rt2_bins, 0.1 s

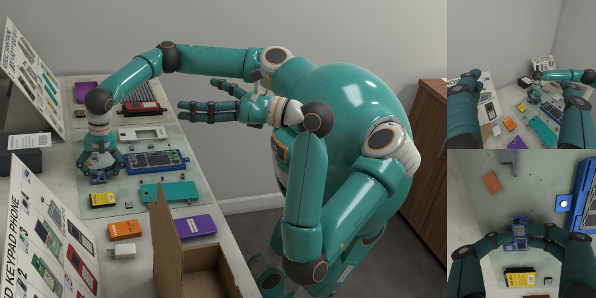R 583 -272 8, 0 0 -100, -98 19 0, 20, tips 0 -20 129, 12 17 130, -12 17 130. L 460 61 402, 63 -78 -7, -78 -63 1, 126, tips 0 75 145, 12 -74 147, -12 -74 147. Base. Camera 876 842 846, -44 -72 -54, -88 47 10

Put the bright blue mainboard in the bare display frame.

0 124 127 133 127 121 128 221 128 128 128 128 128 128 128 128 128 128 128 128 128 128 128 0 128 128 128 128 128 128 128 128 128 128 128 128
